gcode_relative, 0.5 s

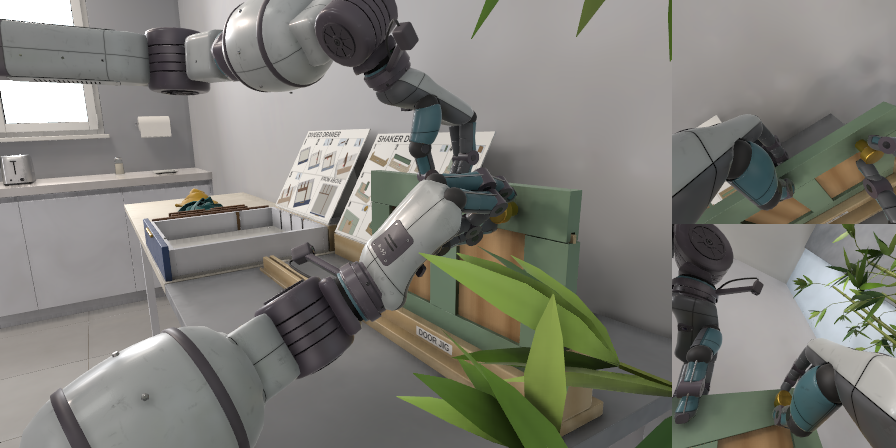R 741 -366 242, 100 2 -2, 3 -56 83, 11, tips 21 37 153, 23 81 154, 9 56 78. L 783 -235 256, 3 -3 -100, -100 -1 -3, 14, tips 22 -40 153, 31 -74 155, 6 -75 154. Base. Camera 347 -731 342, 45 87 -21, 88 -47 -4

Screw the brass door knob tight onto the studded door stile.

T1 G91 G1 X1.0 Y0.8 Z0.8 A0.0 B0.0 C0.0 S0.0
T2 G91 G1 X0.0 Y0.0 Z0.0 A0.0 B0.0 C0.0 S0.2
